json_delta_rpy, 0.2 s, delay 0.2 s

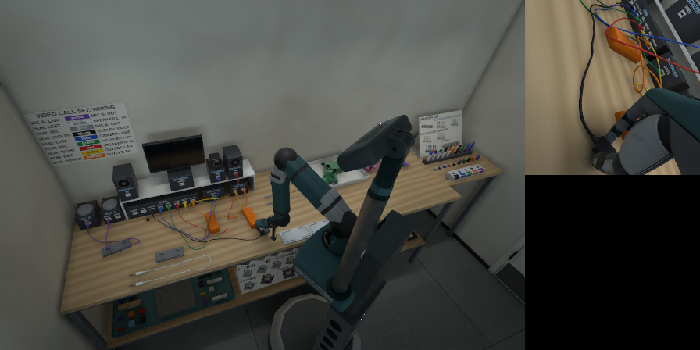R 465 31 16, 7 -18 -98, 95 31 1, 8, tips 16 30 124, 16 61 125, 7 45 63. Base. Camera -211 736 1282, 53 -54 -66, -69 -72 3

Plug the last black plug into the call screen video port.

{"arm": {"position": {"x": -1.6, "y": 3.0, "z": -0.1}, "rotation": {"roll": -5.8, "pitch": -3.1, "yaw": 7.8}, "grip": 0.00}}
